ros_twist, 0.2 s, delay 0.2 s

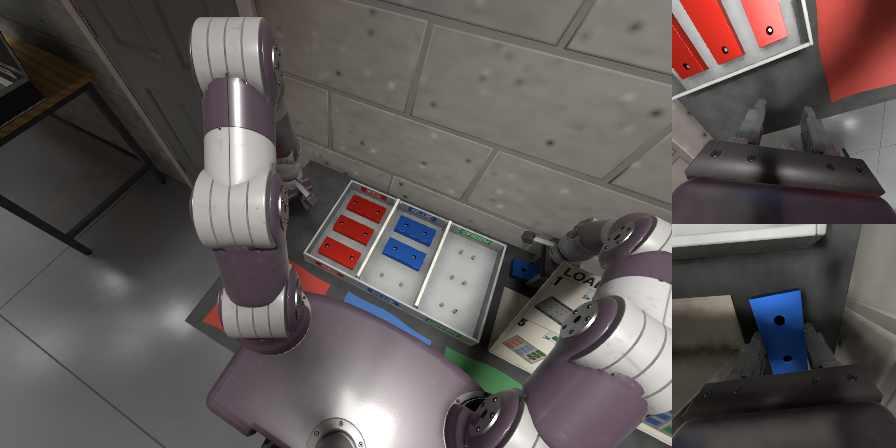R 533 -309 28, 0 0 -100, 99 12 0, 54. L 341 342 146, 1 0 -100, -86 50 -1, 50. Base. Camera 3 32 819, 44 24 -86, 48 -88 0

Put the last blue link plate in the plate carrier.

right_twist: {linear: {x: -0.003, y: 0.007, z: 0.143}, angular: {x: 0.00, y: 0.00, z: 0.00}}
right_gripper: {position: 0.043}
left_twist: {linear: {x: 0.000, y: 0.000, z: 0.000}, angular: {x: 0.00, y: 0.00, z: 0.00}}
left_gripper: {position: 0.050}
cmd_vel: {linear: {x: 0.000, y: 0.000}, angular: {z: 0.00}}
